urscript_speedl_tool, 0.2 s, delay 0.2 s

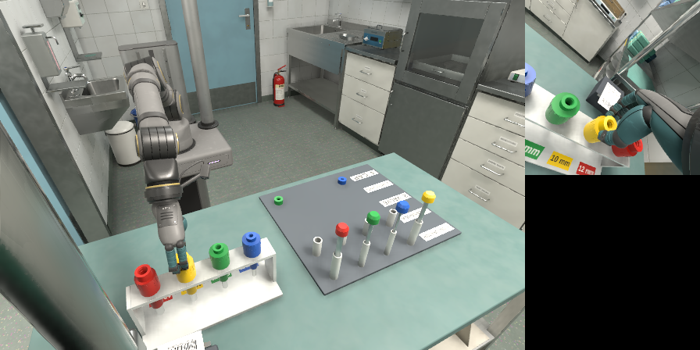R -164 430 343, 0 100 0, 19 0 -98, 22, tips 12 20 104, 18 55 105, 3 55 105. Base. Camera 595, -2 58 82, 100 3 0

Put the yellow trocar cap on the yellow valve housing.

speedl(in_tool([0.001, 0.000, -0.018, 0.01, 0.02, 0.00]), a=5)
rq_move(170)
set_thumb([0.001, -0.009, 0.000])
set_index([0.000, 0.013, -0.001])
set_middle([0.000, 0.013, 0.000])
set_base([0.000, 0.000, 0.00])
